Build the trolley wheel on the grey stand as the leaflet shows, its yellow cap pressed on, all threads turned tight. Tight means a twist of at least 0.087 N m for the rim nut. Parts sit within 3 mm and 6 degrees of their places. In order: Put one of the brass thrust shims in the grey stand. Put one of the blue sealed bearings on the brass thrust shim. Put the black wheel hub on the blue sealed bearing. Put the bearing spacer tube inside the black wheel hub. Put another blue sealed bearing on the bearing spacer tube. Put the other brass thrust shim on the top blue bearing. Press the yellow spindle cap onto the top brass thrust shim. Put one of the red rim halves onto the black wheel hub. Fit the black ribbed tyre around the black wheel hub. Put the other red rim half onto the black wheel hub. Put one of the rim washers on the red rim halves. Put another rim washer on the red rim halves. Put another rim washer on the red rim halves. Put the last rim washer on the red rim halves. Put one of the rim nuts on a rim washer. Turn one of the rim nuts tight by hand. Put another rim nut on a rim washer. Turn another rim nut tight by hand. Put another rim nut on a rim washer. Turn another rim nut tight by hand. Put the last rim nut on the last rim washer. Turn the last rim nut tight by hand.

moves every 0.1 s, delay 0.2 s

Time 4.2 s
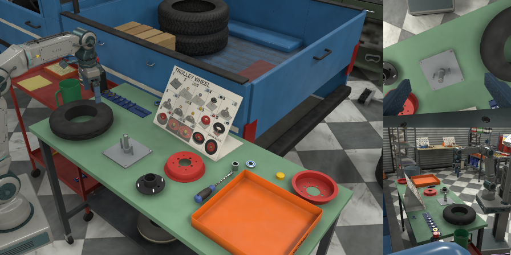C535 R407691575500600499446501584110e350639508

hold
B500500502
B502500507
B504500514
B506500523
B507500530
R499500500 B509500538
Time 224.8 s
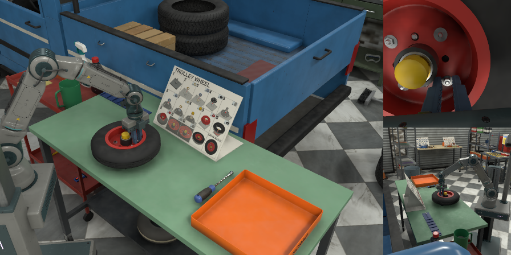C535 R445752582500600499544501590015e372651559

R500500500500438500500
R500500500500438500500e506501484
R499500500500438500500
R500500500500438500500
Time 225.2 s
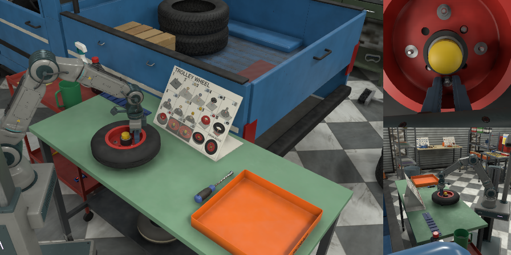C535 R445753582500600499469501595015e374651554

R500500501500438500500
R500500500500438500500
R499500499500438500500
R499500500500439500500e506503484
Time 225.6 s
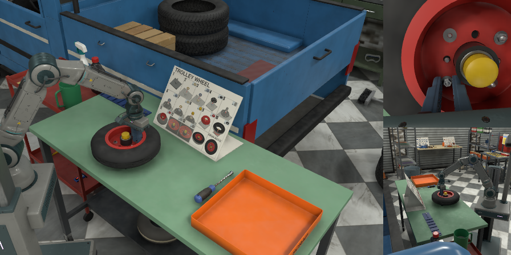C535 R445753583500600499407500537015e376651549

R500500500500439500500
R500500500500438500500
R500500500500438500500
R499500500500442500500
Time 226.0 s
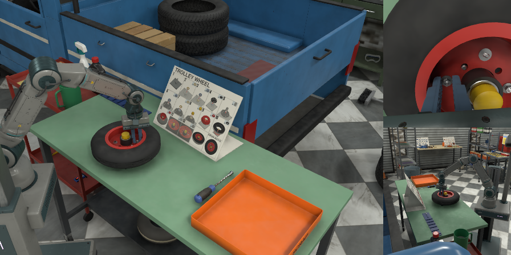C535 R445753582500600499411499454015e378653543

R500500500500462500500
hold
hold
R500500500500500500500
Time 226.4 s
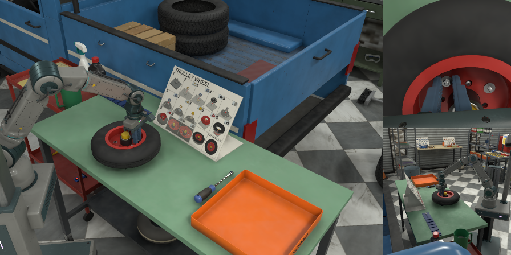C535 R445753582500600499459499409015e380654539

hold
hold
R500500500500500500485
hold
hold
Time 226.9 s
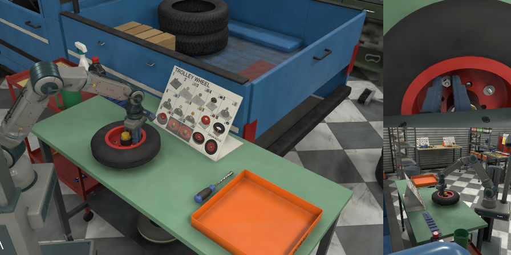C535 R445753582500600499459499409009e380654539

hold
R500500500500504500500
R500500500500525500500
R500500500500547500500
R500500500500559500500e494496512
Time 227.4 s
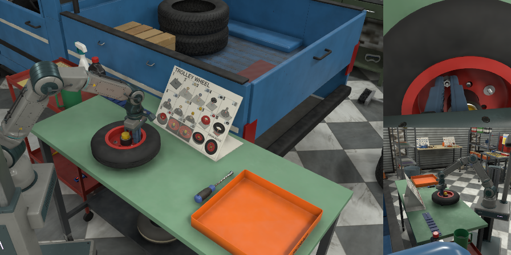C535 R445753582500600500455499411009e380653540

R500500500500561500500
R500500500500562500500
R500500500499562500500
R500500500499562500500
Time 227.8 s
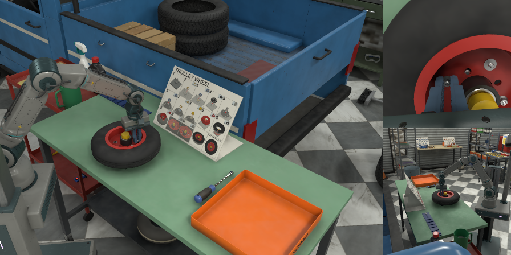C535 R445753582500600500404500471009e377652546

R500500500500562500500
R500500500500562500500e496499510
R500500500500562500500
R500500500500562500500
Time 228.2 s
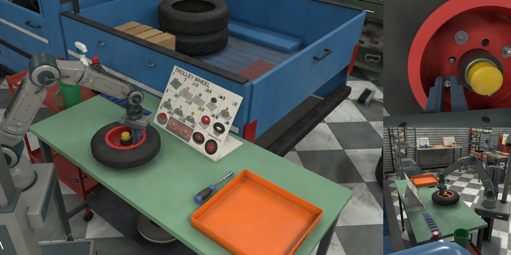C535 R445753582500600499417500555009e375651552

R500500500500562500500
R500500499500562500500
R500500499500562500500
R500500499500562500500
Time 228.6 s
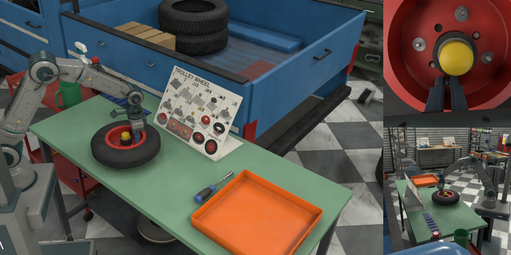C535 R445753582499600499489501599009e373651557

R500500499500562500500e497500511
R500500499500562500500
R500500499499562500500
R500500499499562500500
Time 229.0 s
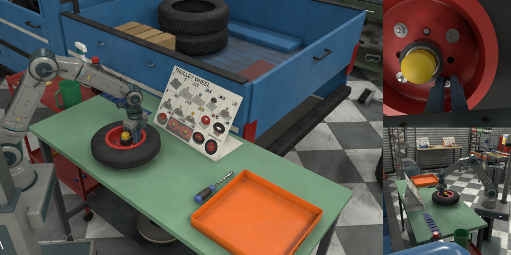C535 R445753583499600500576500564009e371651562

R500500499499562500500
R500500499500562500500e496502511
R500500499500562500500
R500500499500562500500
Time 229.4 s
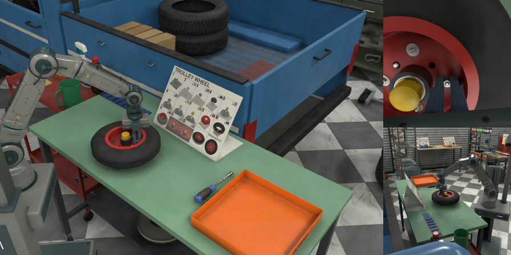C535 R445753583499600500598501483009e369652567

R500500499499558500500
R500500499499538500500
R500500499499515500510
R500500499500502500506
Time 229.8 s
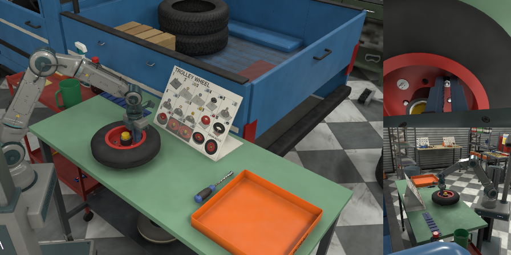C535 R445753583499600500563500422009e368653573

hold
hold
R499500501499496500500
R499499501500476500500
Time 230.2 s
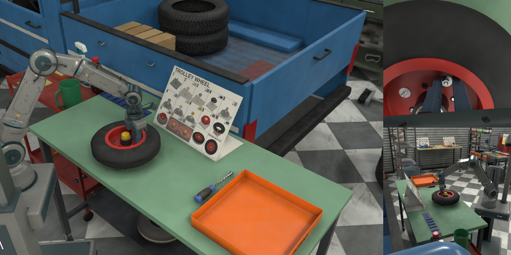C535 R445753582499600500558500419015e368653573

R500499500500453500500
R501499499500441500500e505496483
R500499500500438500500
R500499500500438500500
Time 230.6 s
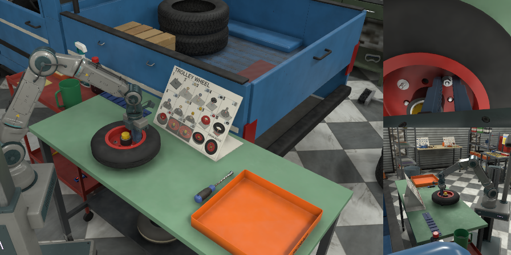C535 R445752582499600499592500460015e369652569

R500500500500438500500
R500500500500438500500
R500500500500438500500
R500500500500438500500
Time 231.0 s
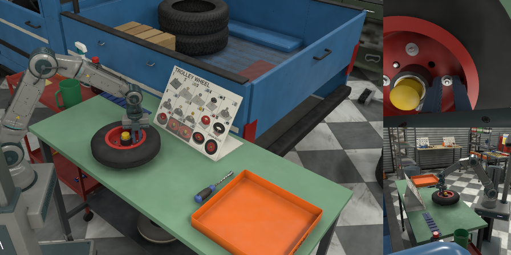C535 R445752582500600499594501535015e370651563

R500500500500438500500e506500484
R500500500500438500500
R500500499500438500500
R500500500500438501500
